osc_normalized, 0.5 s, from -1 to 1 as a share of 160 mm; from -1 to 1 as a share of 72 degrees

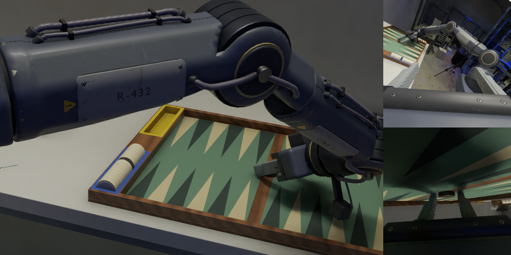R 572 -556 15, 62 53 -57, -65 76 0, 40. L 403 49 273, -25 -97 -7, -88 20 43, 110. Camera -304 -487 481, 90 8 -42, 12 -99 8

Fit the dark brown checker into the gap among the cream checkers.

[0.001, 0.015, 0.060, -0.012, -0.002, 0.014, 0.49, 0.000, 0.000, 0.000, 0.000, 0.000, 0.000, -1.00]
